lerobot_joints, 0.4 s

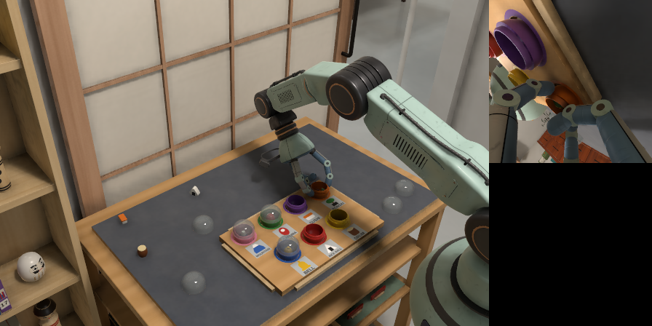R joints 92 65 62 6 96 51, -72 -486 34, -1 67 -74, -86 -39 -33, 42, tips 0 -32 145, -16 -9 110, -31 20 147. Torso joints 160. Base. Camera 727 209 861, -51 -63 -58, -78 63 0
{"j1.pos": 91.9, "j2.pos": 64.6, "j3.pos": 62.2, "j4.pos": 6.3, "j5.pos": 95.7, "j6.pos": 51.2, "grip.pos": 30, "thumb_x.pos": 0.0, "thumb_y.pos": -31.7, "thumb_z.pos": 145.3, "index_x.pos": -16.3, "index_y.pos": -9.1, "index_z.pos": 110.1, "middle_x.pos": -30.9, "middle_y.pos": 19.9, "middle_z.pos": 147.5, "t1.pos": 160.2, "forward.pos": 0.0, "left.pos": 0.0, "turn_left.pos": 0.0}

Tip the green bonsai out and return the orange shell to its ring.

{"j1.pos": 92.5, "j2.pos": 61.4, "j3.pos": 62.7, "j4.pos": 5.7, "j5.pos": 98.3, "j6.pos": 50.9, "grip.pos": 19, "thumb_x.pos": 0.0, "thumb_y.pos": -22.6, "thumb_z.pos": 142.8, "index_x.pos": -16.3, "index_y.pos": -9.1, "index_z.pos": 110.3, "middle_x.pos": -25.9, "middle_y.pos": 15.4, "middle_z.pos": 146.1, "t1.pos": 160.2, "forward.pos": 0.0, "left.pos": -0.1, "turn_left.pos": 0.0}
